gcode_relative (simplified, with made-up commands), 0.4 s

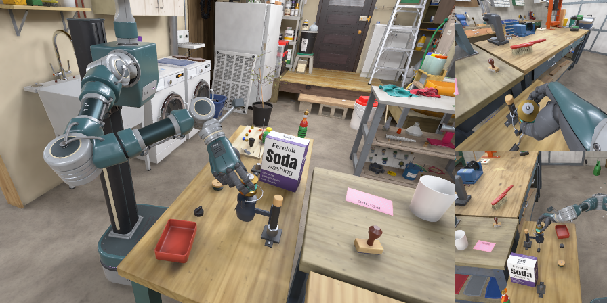R 534 -372 165, 57 12 -81, 20 -98 0, 40, tips 15 18 124, 24 74 125, 6 73 125, -10 40 65, -21 39 59. Camera 539 -923 558, -10 87 -49, 99 14 5

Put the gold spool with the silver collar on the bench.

G91 G1 X0.3 Y-0.4 Z6.0 A0.0 B0.0 C0.0 S24.3
M100 (thumb) 0.0 2.3 -0.5
M100 (index) 0.2 -1.7 -0.1
M100 (middle) 0.0 -1.5 0.1
M100 (ring) 0.1 -0.2 -2.4
M100 (little) 0.3 0.6 -2.2
